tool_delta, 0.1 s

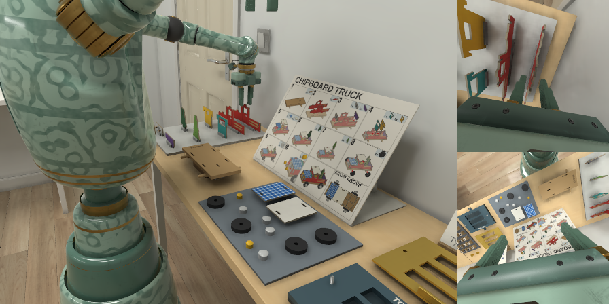R 68 -10 778, 0 100 0, -31 0 95, 110. L 70 342 1324, 0 100 0, 89 0 46, 28. Base. Camera 450, 0 39 92, 100 0 0

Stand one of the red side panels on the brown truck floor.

R500500500 L500500534500500500500 B500500500
